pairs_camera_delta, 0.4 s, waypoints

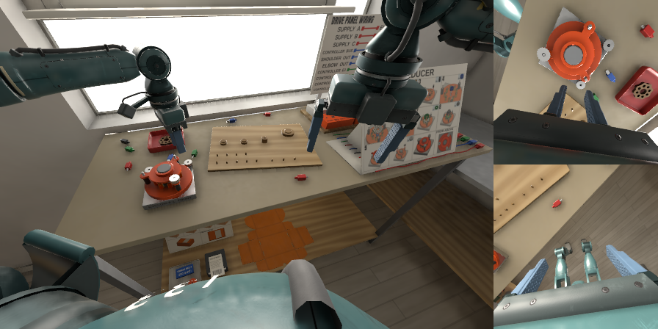R 181 -28 330, 0 73 68, 97 18 -19, 110. L -193 -56 505, 0 73 68, -58 -55 60, 34. Base. Camera 424, 0 -73 -68

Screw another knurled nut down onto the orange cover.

R: position x=+0 y=+0 z=+0 | L: position x=+0 y=+8 z=+36 rotation rx=+0.4 ry=-19.1 rz=-18.0 | base forward=+0 left=+0 turn_left=+0.1
